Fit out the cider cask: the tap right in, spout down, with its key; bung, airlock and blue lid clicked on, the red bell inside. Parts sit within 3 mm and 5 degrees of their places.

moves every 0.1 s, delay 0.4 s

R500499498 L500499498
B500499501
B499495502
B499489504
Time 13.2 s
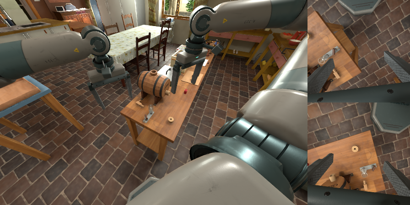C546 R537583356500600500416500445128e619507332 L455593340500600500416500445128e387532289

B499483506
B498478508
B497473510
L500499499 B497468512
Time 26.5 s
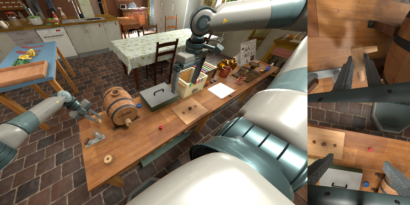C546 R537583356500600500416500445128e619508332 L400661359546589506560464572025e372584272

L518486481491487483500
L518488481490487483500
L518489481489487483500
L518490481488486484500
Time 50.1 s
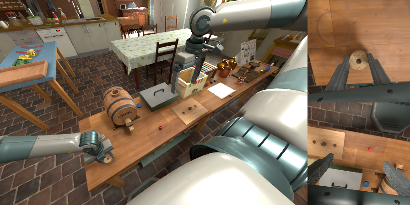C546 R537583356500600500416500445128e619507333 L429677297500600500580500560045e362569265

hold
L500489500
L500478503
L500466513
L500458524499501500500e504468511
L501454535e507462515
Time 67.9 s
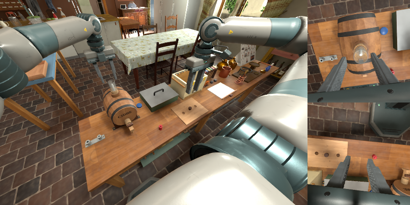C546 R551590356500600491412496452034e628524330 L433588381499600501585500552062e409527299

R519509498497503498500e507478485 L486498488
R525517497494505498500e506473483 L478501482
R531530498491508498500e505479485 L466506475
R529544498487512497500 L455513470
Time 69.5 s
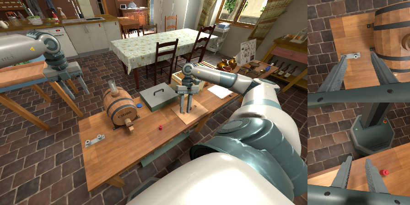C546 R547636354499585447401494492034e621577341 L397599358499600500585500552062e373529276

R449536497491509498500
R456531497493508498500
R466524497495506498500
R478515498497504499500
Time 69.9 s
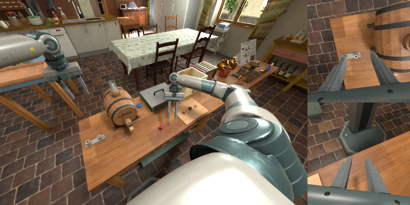C546 R529649353495577437400497504034e605591348 L397599358499600500585500552062e373528276

hold
hold
hold
hold
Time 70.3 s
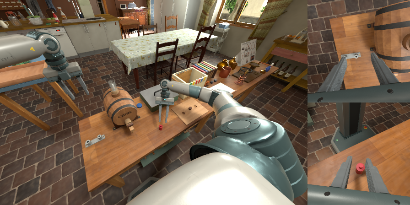C546 R515660353491571430401500513034e592601352 L397599358499600500585500552062e373528275

hold
hold
R500498498
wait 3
R499506496
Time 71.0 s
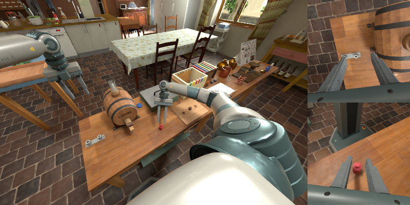C546 R513661353490571430401500514034e589603352 L398599358499600500585500552062e373528276

R499514493
R498520491
R499519491
R499513493500500500500
hold
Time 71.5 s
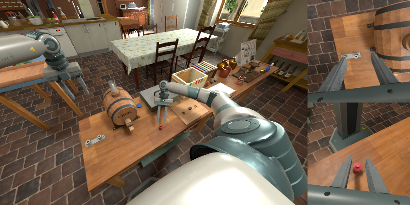C546 R513661353490571430401500514034e589603352 L398599358499600500585500552062e373528276

hold
R500500499500500500475
hold
hold
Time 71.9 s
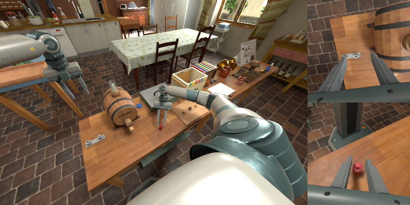C546 R512668350490571430401500514034e589605350 L398599358499600500585500552062e373528276

hold
hold
R500499498500500500497
R500499498500500500506
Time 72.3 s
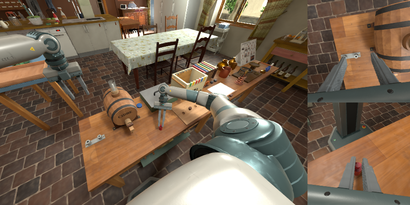C546 R512668350490571430401500514011e589606350 L398599358499600500585500552062e373528276

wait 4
R498488500
R494475501500501500500
R483461506501502500500
R472452510500503500500
R462447513500504500500
R458445515500505500500e469480524
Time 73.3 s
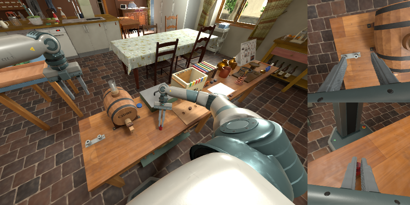C546 R512668350490570430401500514011e589606350 L398599358499600500585500552062e373528276

R457445515500505500500e468476524
R458444515500505500500e467475523
R458443514500505501500e467471523
R459442513500505501500e467471521
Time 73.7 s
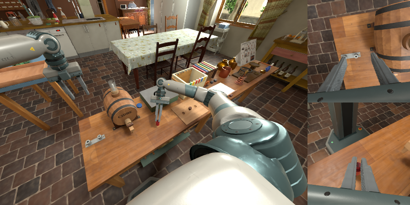C546 R504653353488571430402500517011e585602354 L397599358499600500585500552062e373528276

R459441513500505501500e465472519
R460441513500506500500e463473517
R461441513500506500500e465465517
R462441512500506500500e465462516
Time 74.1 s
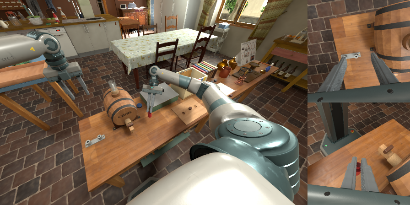C546 R490635359484571431403500523011e574593362 L398599358499600500585500552062e373528276

R462440512500506500500
R461440513500506500500
R461440513500506501500e460463509
R460442513500506501500e461458507
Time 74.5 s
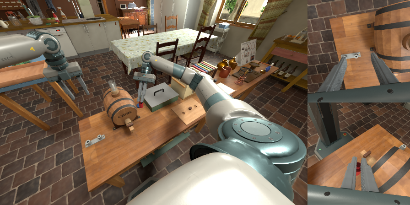C546 R476615364479571432404500529011e563583369 L398599358499600500585500552062e373528275

R457444514501507501500e457457505
R454449516501507500500e450460501
R450459518501507500500
R448472519500506500500
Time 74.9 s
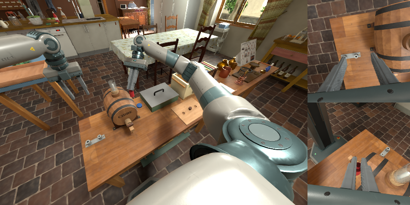C546 R463595369475570433407500536011e551570373 L398599358499600500585500552062e373528275

R455488516500505500500
R466500512501504500500
R481505507
R492504502
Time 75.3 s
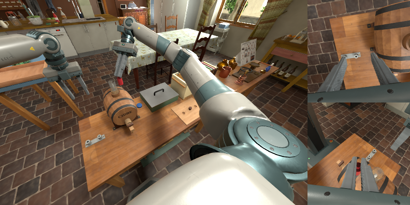C546 R448577375470570436410500543011e536556374 L398599358499600500585500552062e373528275

hold
hold
hold
hold
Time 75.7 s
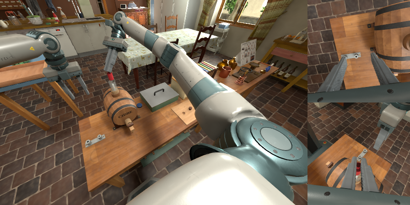C546 R435574380467570437412500547011e522551371 L398599358499600500585500552062e374528275

hold
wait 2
R501499497
hold
hold
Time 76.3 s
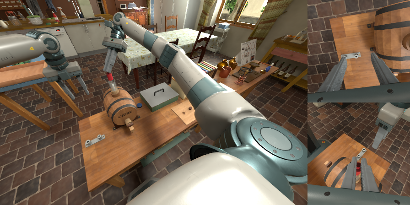C546 R434575381466571438412500547011e521551371 L398599358499600500585500552062e373528275

hold
R500506499
R500512499
R500516499
R501516498
R501516498
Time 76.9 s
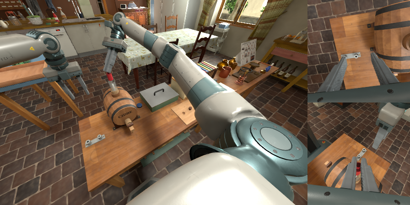C546 R434575380467571438412500547011e522551371 L398599358499600500585500552062e373528275

R501518498
R500520498
R500520498
R500518499500501500500
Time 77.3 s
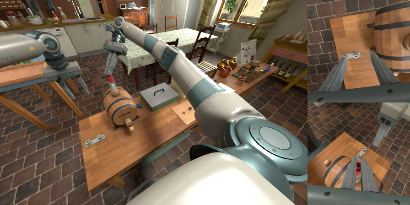C546 R434580381467571438412500547011e522554371 L398599358499600500585500552062e373528275

R501515499
R501509498
hold
R500500498
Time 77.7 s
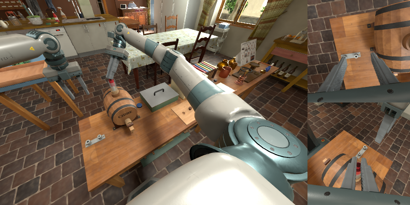C546 R434587380467571438412500547011e523558372 L398599358499600500585500552062e373528275

hold
hold
R500499498500500500510
R500499498500500500504
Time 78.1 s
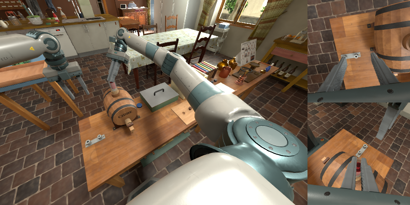C546 R434591380466571438412500548011e524560372 L398599358499600500585500552062e373528275

R501498499500500500518
R502492502501501499500
R506488507502502498500
R514502518504505495500
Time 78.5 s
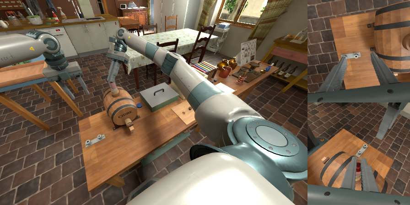C546 R434591381466571438412500548014e524560372 L398599358499600500585500552062e373528275

R521518529506507494540
R527538535508509493540
R529548535509509492512
R529553532509509492500
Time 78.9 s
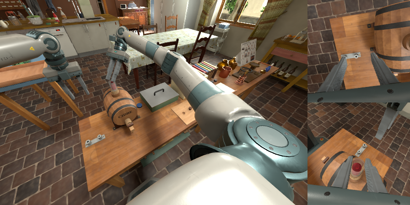C546 R435589382466571439413500548032e524559372 L398599358499600500585500552062e373528275

R529555528509509492500
R529557525509509493500
R529557523509509493500
R528559520509509493500
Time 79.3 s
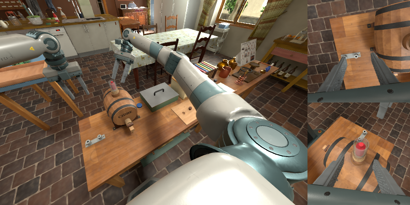C546 R443599393466578448417502556073e530560373 L398599358499600500585500552062e373528275

R527559518508509493500
R525561515508508493500
R523562512508508494500
R520563509508507494500
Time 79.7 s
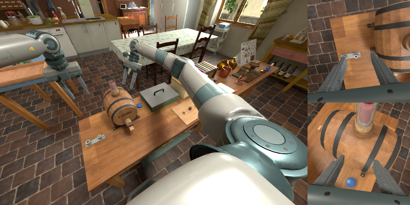C546 R452619402469586460424503565073e538567373 L398599358499600500585500552062e373528275

R518563508508507494500
R513562505507507494500
R509559503506507495500
R504548501505505496500
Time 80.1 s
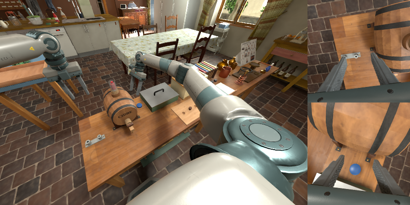C546 R461640408473592471431503573073e544575372 L398599358499600500585500552062e373528275

R501535500504504497500
R500519500503502498500
hold
R500501499
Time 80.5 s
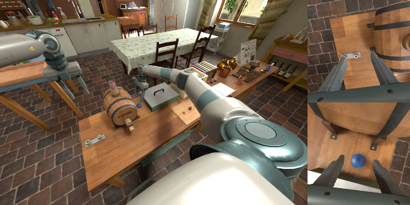C546 R466662411477595480438501578073e546583370 L398599358499600500585500552062e373528275

hold
hold
hold
hold
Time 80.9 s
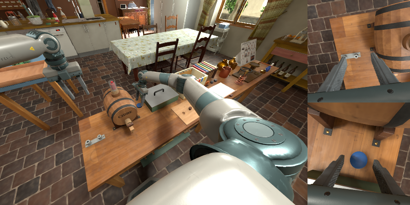C546 R467671412479596484440500580073e545587368 L398599358499600500585500552062e373528275

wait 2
R498507498
R497516498
R497523497
R497522497
R498515497
hold
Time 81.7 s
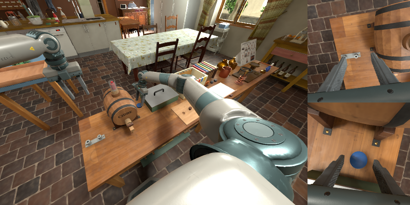C546 R466672412479597484440500580073e545587368 L398599358499600500585500552062e373528275

R500501498
R501499499500500500460
R500498499500500500460
R500498499500500500460
